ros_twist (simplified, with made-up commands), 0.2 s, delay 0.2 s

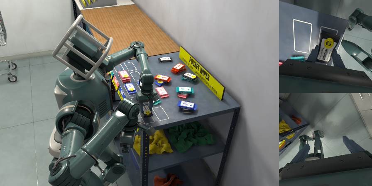R 279 -333 250, -1 0 -100, -9 -100 0, 110. L 329 170 49, -1 0 -100, -92 -39 1, 43. Base. Camera 355 -1083 1065, -4 81 -58, 100 6 1

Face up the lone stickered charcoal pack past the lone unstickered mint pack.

right_twist: {linear: {x: 0.000, y: 0.000, z: 0.000}, angular: {x: 0.00, y: 0.00, z: 0.00}}
right_gripper: {position: 0.110}
left_twist: {linear: {x: 0.000, y: -0.007, z: -0.082}, angular: {x: 0.00, y: -0.04, z: 0.14}}
left_gripper: {position: 0.043}
cmd_vel: {linear: {x: 0.000, y: 0.000}, angular: {z: 0.00}}
